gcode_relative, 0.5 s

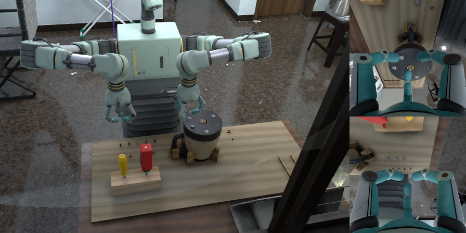R 408 -148 270, 1 0 -100, -49 -87 0, 21, tips 0 -19 132, 16 9 132, -16 9 132. L 400 112 261, 0 0 -100, -86 -52 0, 42, tips 0 31 134, 24 -14 132, -24 -14 132. Base. Camera 1312 -103 1046, -75 14 -65, 16 99 3

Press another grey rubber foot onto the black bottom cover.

T1 G91 G1 X-1.4 Y-46.6 Z4.2
T2 G91 G1 X-20.0 Y-86.0 Z-79.8 A0.0 B0.0 C0.0 S42.6
T2 M100 (thumb) 0.0 0.8 -0.3
T2 M100 (index) 0.4 -0.7 -0.3
T2 M100 (middle) -0.4 -0.7 -0.3
